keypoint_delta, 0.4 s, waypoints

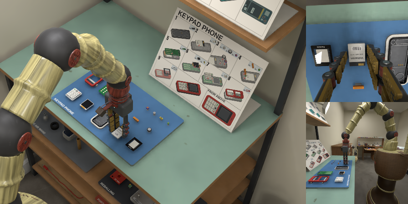R -72 1461 1110, 0 100 0, -73 0 69, 42. Camera 1502, 3 76 65, 100 -3 0

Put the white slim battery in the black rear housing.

R499500500493500508509500493
